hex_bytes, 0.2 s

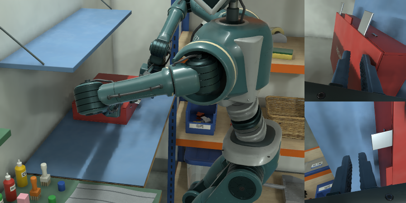R -8 689 1544, -17 97 17, -96 -20 17, 13. L -126 700 1515, 18 34 92, -7 94 -33, 17. Base. Camera 799, 0 42 91, 100 0 0

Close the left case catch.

800800800800800800E2380382480E800800800D6D800800800
